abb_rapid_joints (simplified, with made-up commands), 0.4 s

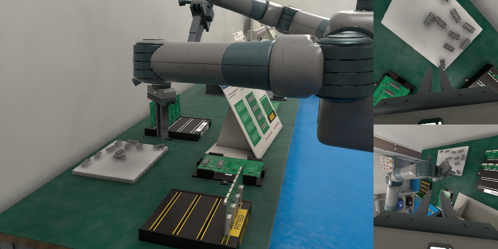R joints 98 52 -78 84 -47 87 30, 616 -235 368, -11 70 -71, 11 -70 -71, 30. L joints 88 -2 -97 65 -89 83 -56, 660 -101 75, -2 0 -100, 84 -54 -1, 20. Torso joints 667. Base. Camera 6 987 516, 44 -85 -30, -89 -46 1
T_ROB_R: MoveAbsJ [97.6,52.3,-77.9,84.4,-46.9,87.2,29.7], v10, fine, tool0;
T_ROB_R: g_MoveTo 29.8;
T_ROB_L: MoveAbsJ [87.5,-1.6,-97.0,65.1,-88.7,82.8,-56.0], v10, fine, tool0;
T_ROB_L: g_MoveTo 19.9;
Set_torso [667.0];
Set_base [0.0,0.0,0.0];

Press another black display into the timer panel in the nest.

T_ROB_L: MoveAbsJ [86.5,-5.5,-97.3,56.5,-89.3,82.2,-60.9], v100, fine, tool0;
Set_base [0.1,0.0,0.0];
